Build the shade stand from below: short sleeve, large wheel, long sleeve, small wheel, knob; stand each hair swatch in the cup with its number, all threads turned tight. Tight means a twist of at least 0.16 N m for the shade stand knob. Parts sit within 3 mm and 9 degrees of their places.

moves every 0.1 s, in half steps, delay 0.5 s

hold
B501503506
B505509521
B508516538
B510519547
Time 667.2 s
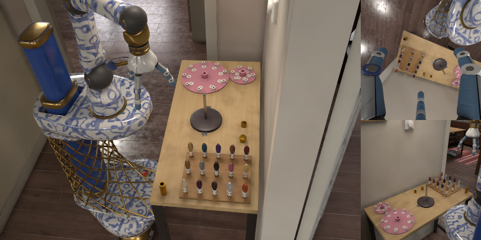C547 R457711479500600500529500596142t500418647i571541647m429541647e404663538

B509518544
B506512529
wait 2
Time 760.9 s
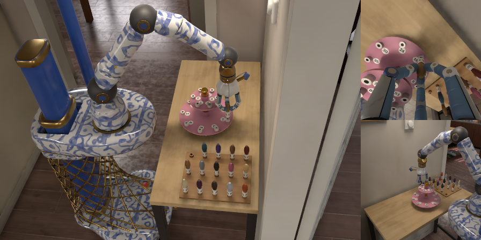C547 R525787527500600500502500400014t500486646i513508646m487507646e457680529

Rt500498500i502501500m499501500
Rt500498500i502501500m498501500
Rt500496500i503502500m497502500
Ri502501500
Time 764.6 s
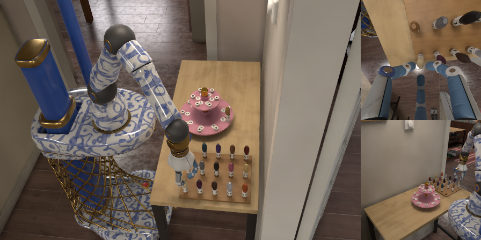C547 R480790447500600501568501427027t500479646i518511646m481511646e441676495

R500528500t500504500i497498500m504498500
R500518500t500504500
R499508501t500504500i496498500m504498500
Rt500504500i496498500m504498500
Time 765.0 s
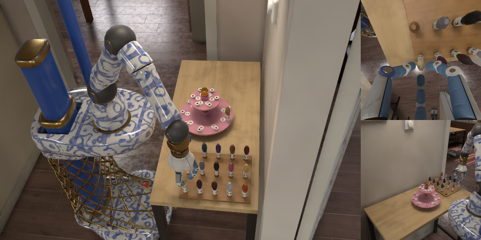C547 R480792447500600501568501427027t500479646i518511646m481511646e442676494

R500500500t500504500i496498500m504498500
Rt500501500i499499500m501499500
Rt500503498i495497497m505497497
Rt500506496i491495494m509494494
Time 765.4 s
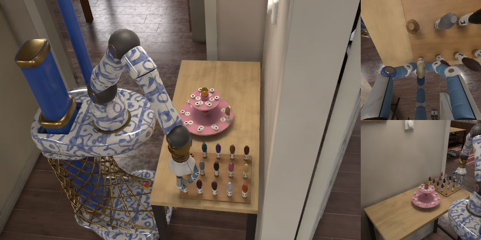C547 R480798447500600501568501427020t500482646i516509646m484509646e444678492

R500498500t500508496i490494494m511494494
R500488500
R501474501
R506452511
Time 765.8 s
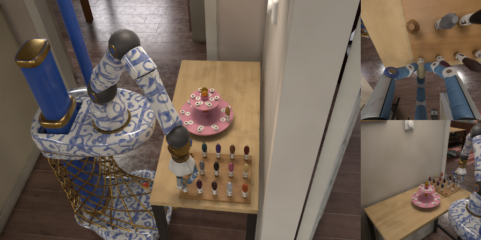C547 R480798447500600501568500427016t500485647i514508647m486508647e444678492

R514436526
R527434551
R538442572
R544456586
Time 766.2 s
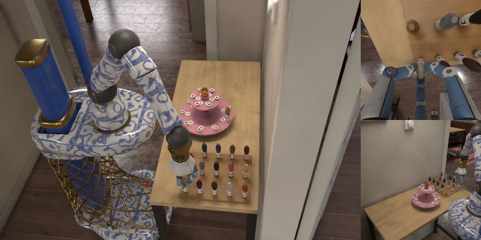C547 R480797447500600501568500427014t500485646i513507646m487507646e444678493

R546466590
R547472591500500500500
R549476592
R549480595
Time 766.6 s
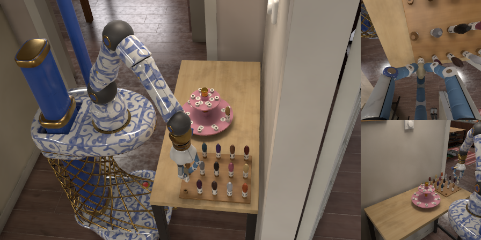C547 R483786453500600500568500427014t500485646i513507646m487507646e439673500

R549482595
R549484595
R549486595
R549488595
